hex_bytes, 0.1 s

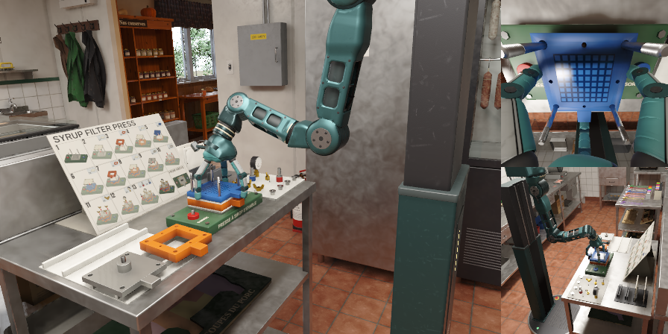R -96 363 1056, 0 100 1, 88 0 47, 130, tips 0 -76 153, 65 37 153, -61 35 153. Base. Camera 435, -1 27 96, 100 4 0

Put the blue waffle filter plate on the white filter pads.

8017FE8138008008003667F36C17FF98090D8336A68C0826800800800
